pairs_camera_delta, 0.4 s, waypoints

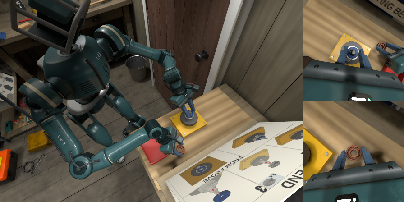R 135 228 761, 61 55 57, -21 80 -55, 46. L 187 53 772, 47 77 43, -69 63 -37, 34. Base. Camera 792, -8 -58 -81

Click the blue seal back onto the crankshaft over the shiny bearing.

R: position x=+0 y=+0 z=+0 rotation rx=+0.0 ry=+0.0 rz=+0.0 grip=-10 | L: position x=+1 y=+4 z=+6 grip=-9 | base forward=+0 left=+0 turn_left=+0.0
